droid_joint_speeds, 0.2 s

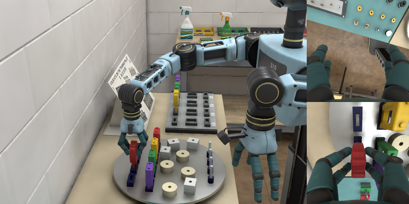R joints 85 12 -100 56 92 -78 -121, 579 -81 118, 0 -1 -100, -96 27 0, 22, tips 19 -18 131, 19 20 131, -19 19 132, -19 -18 132. L joints 25 110 -13 111 -69 96 -75, 359 443 338, 0 0 -100, 0 -100 0, 112, tips 19 66 131, 19 -66 131, -19 -66 131, -19 66 131. Torso joints 798. Base. Camera 688 1088 843, -14 -90 -42, -99 16 -2

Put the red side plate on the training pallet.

[0.03, 0.02, 0.01, 0.04, 0.01, -0.03, 0.02, 0.95, 0.000, 0.008, -0.006, 0.000, -0.021, -0.007, 0.000, -0.035, -0.011, 0.000, 0.034, -0.013, 0.00, 0.00, 0.00, 0.00, 0.00, 0.00, 0.00, 0.00, 0.000, 0.000, 0.000, 0.000, 0.000, 0.000, 0.000, 0.000, 0.000, 0.000, 0.000, 0.000, 0.000, 0.000, 0.000, 0.00]
